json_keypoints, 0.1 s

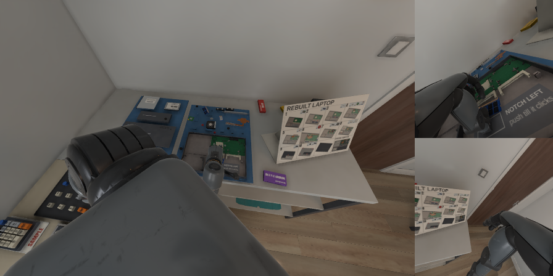R 581 -242 429, 0 0 -100, 100 0 0, 96, tips 17 -13 122, 29 106 123, 6 107 125, -18 107 121. L 360 264 26, 21 20 -96, -70 -65 -29, 10, tips 18 -27 106, 25 -63 105, 6 -44 73, -13 -40 65. Base. Head 48 55. Camera 98 53 662, 39 43 -82, 74 -68 0
{"right": {"points": [581.1, -242.1, 549.4, 523.1, -242.1, 429.4, 639.1, -242.0, 429.4], "thumb": [16.8, -12.7, 121.9], "index": [29.1, 106.0, 123.5], "middle": [5.6, 107.0, 124.6], "ring": [-18.0, 106.8, 121.1]}, "left": {"points": [334.6, 240.0, 140.9, 349.1, 254.1, 21.7, 370.0, 273.4, 30.2], "thumb": [17.6, -27.3, 105.5], "index": [25.5, -62.7, 105.3], "middle": [5.6, -44.3, 73.0], "ring": [-13.2, -40.5, 64.6]}, "base": [0.0, 0.0, 0.000], "head": [0.829, 0.954]}

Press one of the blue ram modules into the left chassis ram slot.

{"right": {"points": [581.6, -241.7, 549.6, 523.6, -241.7, 429.7, 639.6, -241.6, 429.6]}, "left": {"points": [330.0, 237.7, 138.6, 345.9, 254.3, 20.1, 363.4, 271.6, 27.7], "thumb": [17.6, -21.3, 107.5], "index": [26.5, -70.7, 109.3], "middle": [5.6, -44.3, 75.0], "ring": [-13.2, -40.5, 66.7]}, "head": [0.828, 0.954]}
